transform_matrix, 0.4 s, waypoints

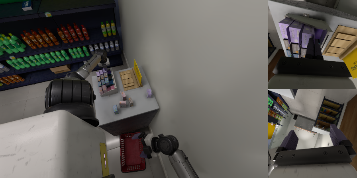R 210 72 241, -71 19 -68, 18 -88 -44, 94. L 100 764 135, 0 0 -100, 100 2 0, 1. Base. Head 74 60. Camera 178 64 895, 13 48 -87, 96 -27 0
right matrix: 0.677 0.184 -0.713 0.210 0.437 -0.879 0.188 0.072 -0.592 -0.439 -0.676 0.241; gripper: 0.094
left matrix: -0.019 1.000 -0.001 0.100 1.000 0.019 0.003 0.764 0.003 -0.001 -1.000 0.135; gripper: 0.001
base: 0.000 0.000 0.000
head: 1.299 1.052

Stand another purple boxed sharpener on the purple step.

left matrix: -0.020 1.000 0.000 0.100 1.000 0.020 0.005 0.765 0.005 0.000 -1.000 0.135; gripper: 0.022
